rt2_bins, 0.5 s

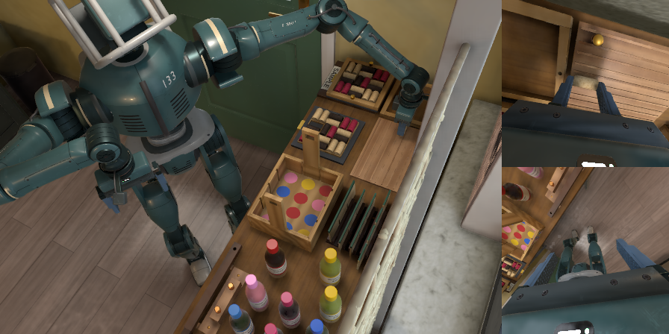R 333 -115 352, 0 0 -100, 0 -100 0, 110. L 284 686 44, -3 1 -100, 60 -80 -2, 44. Base. Camera 968 6 1221, -55 13 -82, 42 90 -13

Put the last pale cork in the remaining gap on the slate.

0 128 128 128 128 128 128 0 117 113 152 128 126 90 166 128 128 128
